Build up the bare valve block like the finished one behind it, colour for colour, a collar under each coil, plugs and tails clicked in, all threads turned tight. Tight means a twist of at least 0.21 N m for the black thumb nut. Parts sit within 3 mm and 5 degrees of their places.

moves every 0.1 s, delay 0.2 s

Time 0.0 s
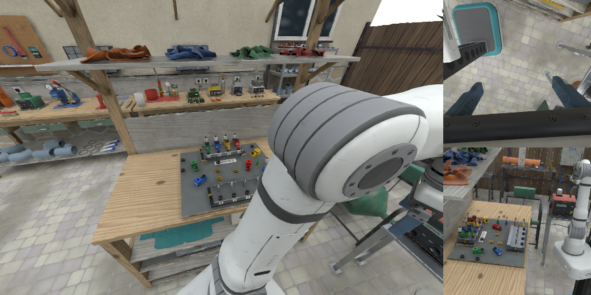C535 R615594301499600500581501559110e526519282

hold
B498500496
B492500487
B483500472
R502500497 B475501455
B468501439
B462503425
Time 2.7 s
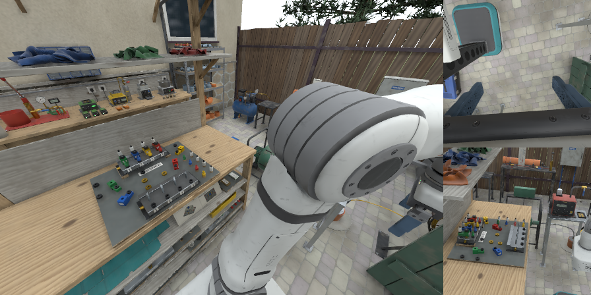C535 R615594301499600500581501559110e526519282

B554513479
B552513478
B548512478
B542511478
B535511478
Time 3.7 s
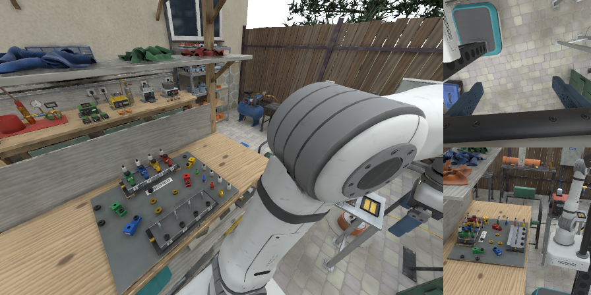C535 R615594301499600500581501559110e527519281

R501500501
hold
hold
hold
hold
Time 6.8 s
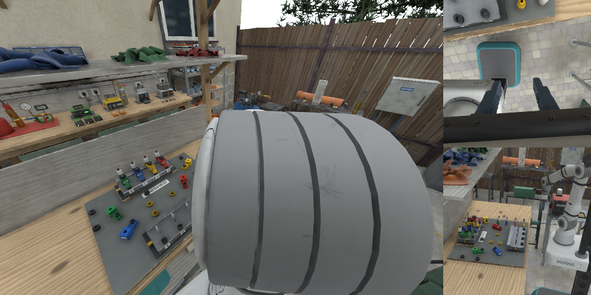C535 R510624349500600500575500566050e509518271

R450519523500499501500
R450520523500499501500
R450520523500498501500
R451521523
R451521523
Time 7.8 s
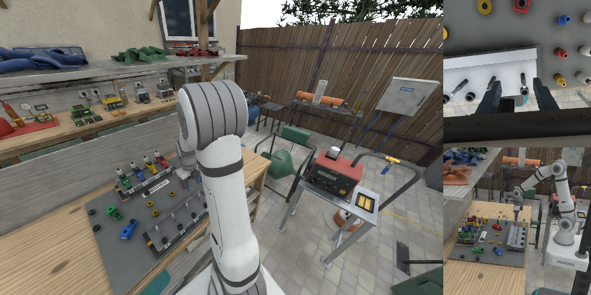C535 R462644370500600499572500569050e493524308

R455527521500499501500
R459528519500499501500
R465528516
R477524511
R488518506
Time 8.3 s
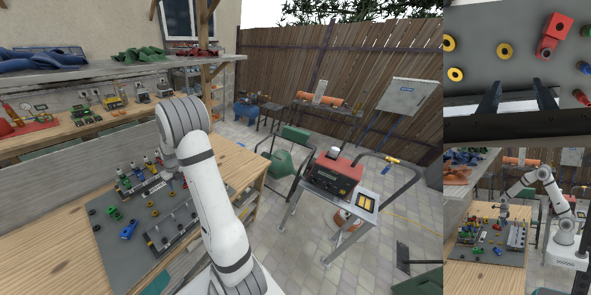C535 R437659382501600500570500571050e474538327

R496509502
R499503501
hold
hold
R498506499
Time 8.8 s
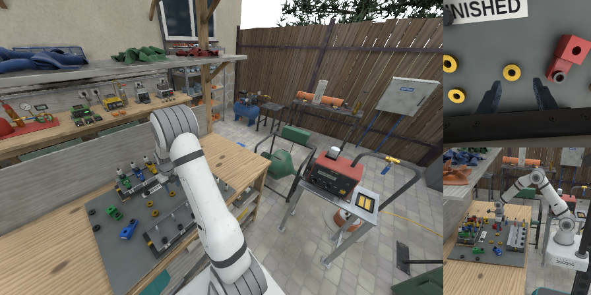C535 R433665384500600500570500571050e471541330

R496514499
R494520499
R494521499
R496518498
R498515499
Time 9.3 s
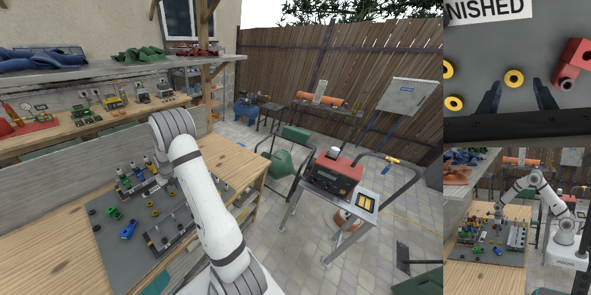C535 R431672384500600500570500571050e469544332

R499509499
hold
R500499500
hold
hold
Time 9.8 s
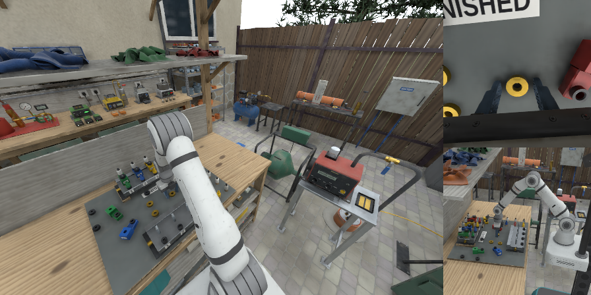C535 R430677383500600500570500571050e466547335

hold
R500500500500500500473
hold
hold
hold
hold
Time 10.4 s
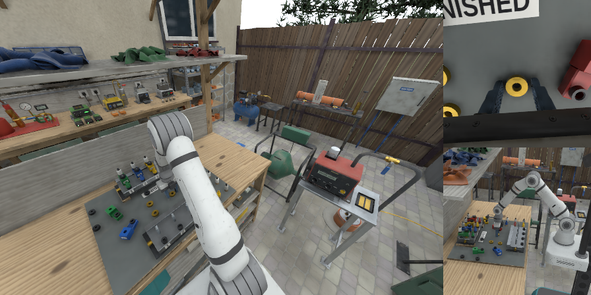C535 R430677384500600500570500571035e466547335

hold
R500494500
R500485500
R503476497
R507470493
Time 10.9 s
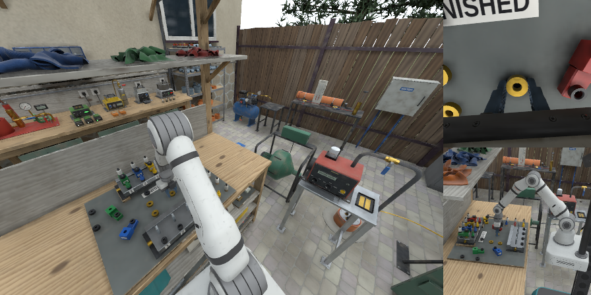C535 R430675384500600500570500571032e466547335

R514466486
R522464478
R528463471
R532465467
R534468465
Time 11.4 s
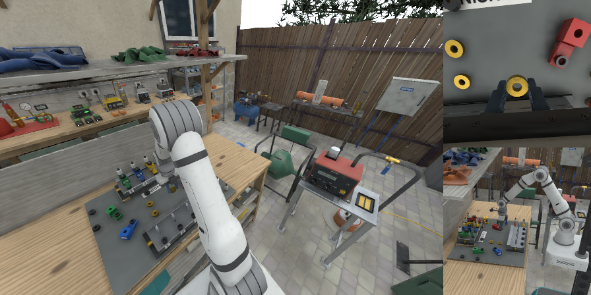C535 R438657375500600500570500571032e477533321

R535472463
R533477465
R529485469
R522495478
R513504487
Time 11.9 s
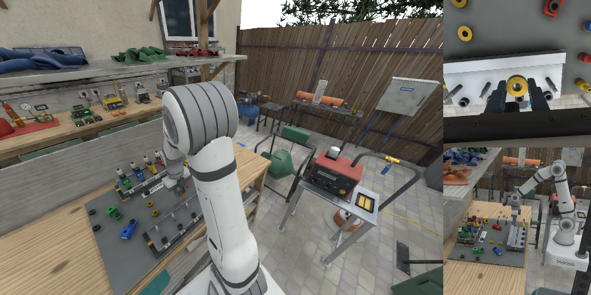C535 R455644357500600500570500571032e493521301

R506507494
R502504498
hold
hold
hold
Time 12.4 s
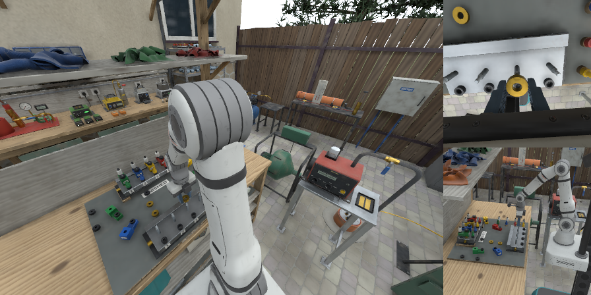C535 R459646353500600500570500571032e495521299

R500506500
R500513500
R500521501
R500525501
R500526500
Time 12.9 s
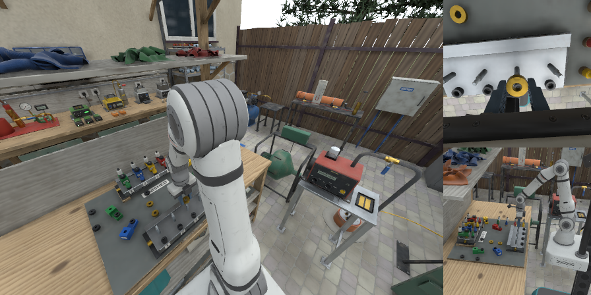C535 R459649353500600500570500571032e494521300

R500526499
R500525499
R500523500
R500517500
R501511500
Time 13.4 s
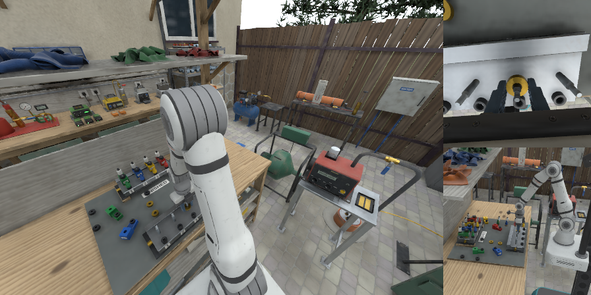C535 R459664353500600500570500571032e486526312

R501505500
hold
R500500500
hold
R500500500499500500510
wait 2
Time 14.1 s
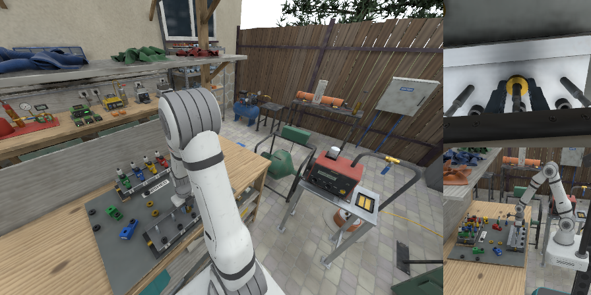C535 R459667354500600500570500571032e484528315

hold
R500498500
R500490500
R500480500
R500469500
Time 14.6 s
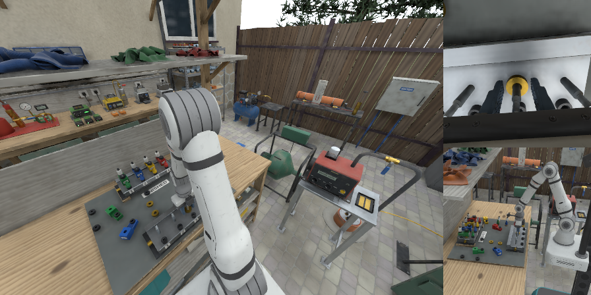C535 R459666354500600499570501571042e485527314

R498462500500500500508
R491465502
R483474504
R469485508
R458494511
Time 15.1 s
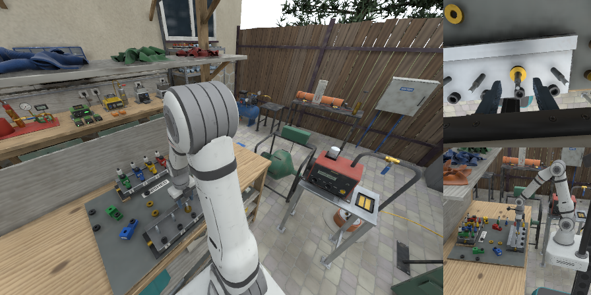C535 R456650354500600499570500571050e491522303

R450504512
R448512512
R447518513
R449522512
R450525512501499501500
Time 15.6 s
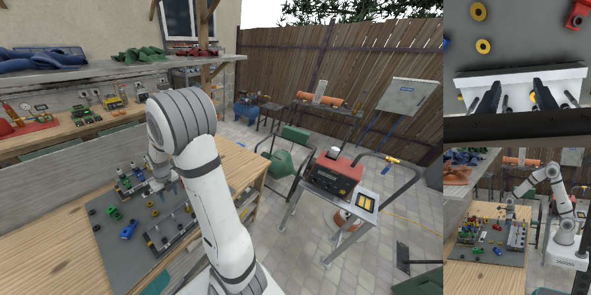C535 R433651360501600499570500571050e477529312

R453528512
R458530511
R465530509
R477525506
R488518503
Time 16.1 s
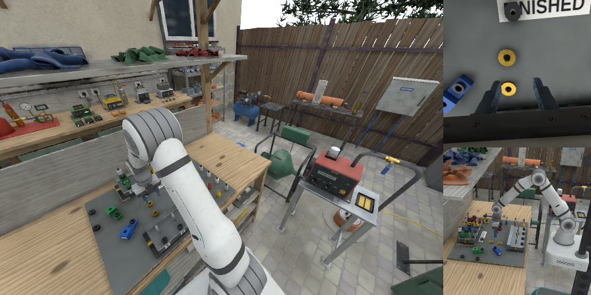C535 R411663366501600500569500572050e461540320

R495509501
hold
R500500500
hold
hold
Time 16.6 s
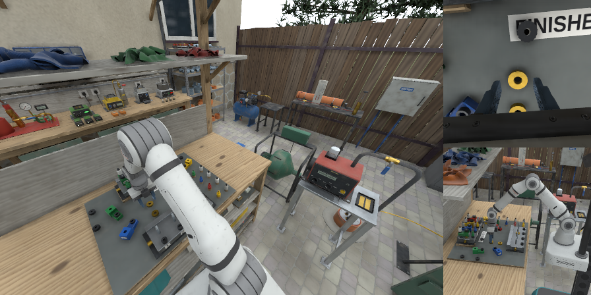C535 R404671367500600500569500572050e455547324

hold
R500505500
R501511500
R500514501
R500512501
R500506500
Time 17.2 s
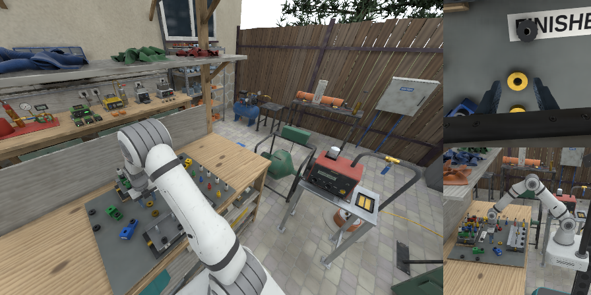C535 R404673367500600500569500572050e454548325

hold
hold
hold
R500500500500500500473
hold
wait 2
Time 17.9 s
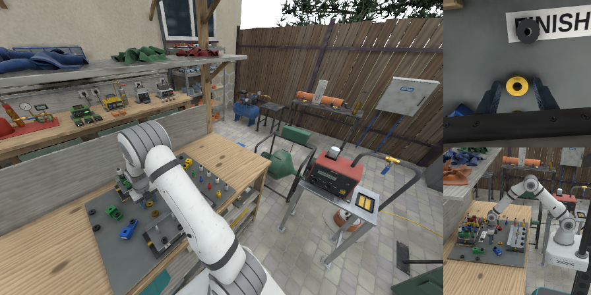C535 R404677368500600500569500572050e453550326

hold
hold
R500498500
R501491499
R504482497
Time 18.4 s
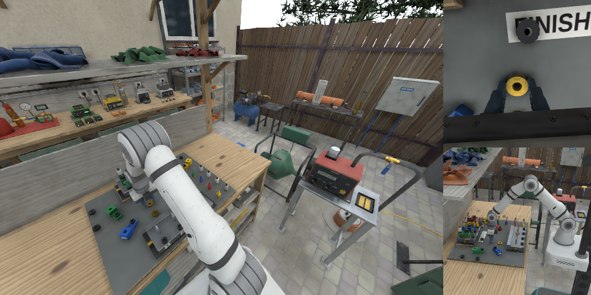C535 R404677368500600500569500572032e453550326

R514472491
R524467485
R532465479
R538467475499500499500
R541469473
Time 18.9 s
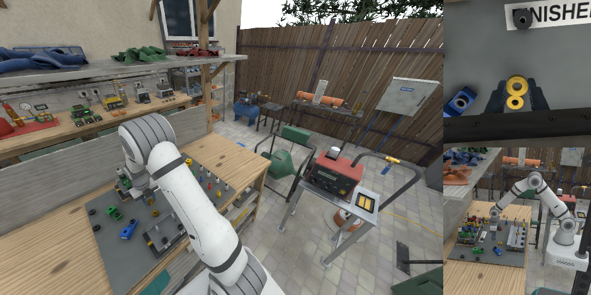C535 R411665363500600500570500572032e463538318

R543471472
R544474471
R544477471
R540484473
R534491477
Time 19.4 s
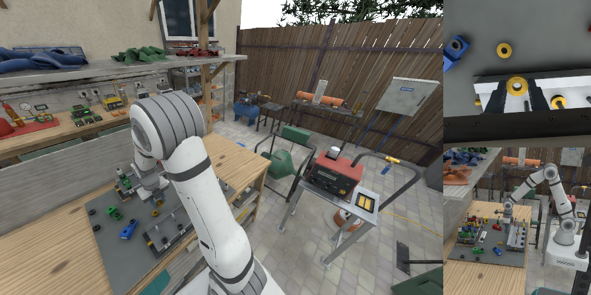C535 R430651350500600500570500572032e479526306

R523500485
R513506492
R505506497
hold
hold
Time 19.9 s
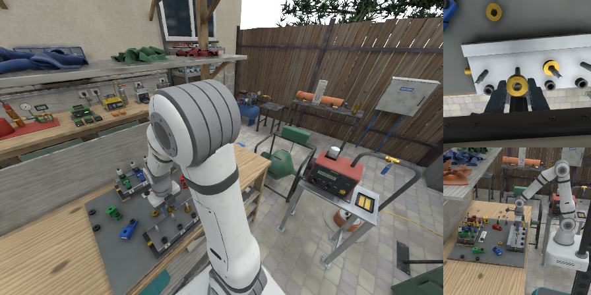C535 R446648340500600499570500572032e490521296

R500508500
R500516500
R500524500
R500527500
R501529500
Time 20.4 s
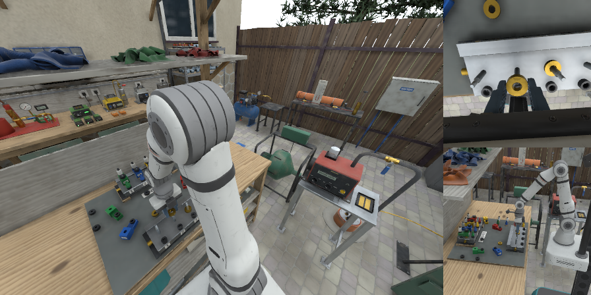C535 R446652340501600499569500572032e488522298

R500528500
R500521500
R500513500
R501506500
hold
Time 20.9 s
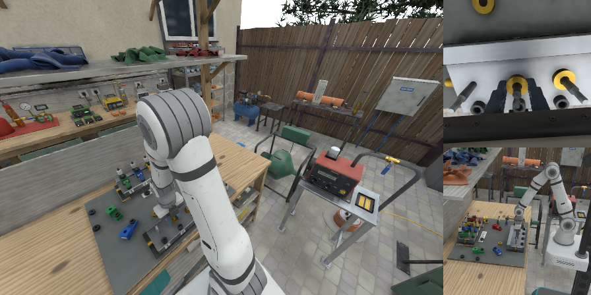C535 R446666340501600499569500572032e479527307

R500500500
hold
R500500500500500500510
hold
hold
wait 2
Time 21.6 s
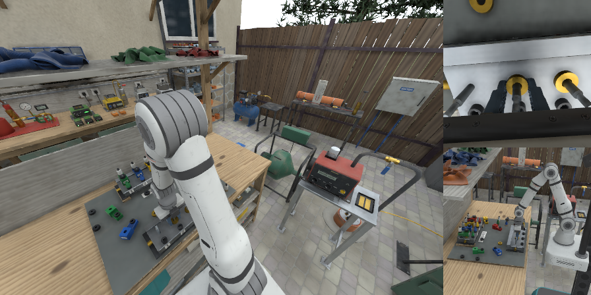C535 R446667340500600499569500572037e478527308

R500500500
R500499500
R500491500
R499483500
R494480502
R486483507500500500508
R472489513
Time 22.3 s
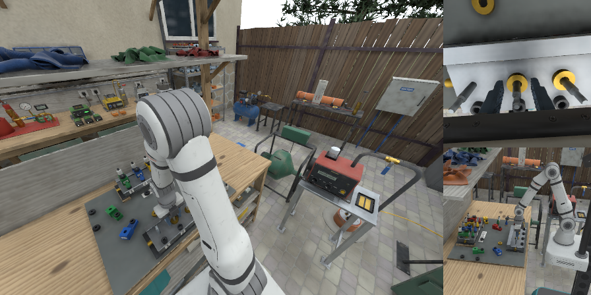C535 R446664340500600499570500572042e480526306

R461495519
R454504522
R453513522
R459521519
R468526515
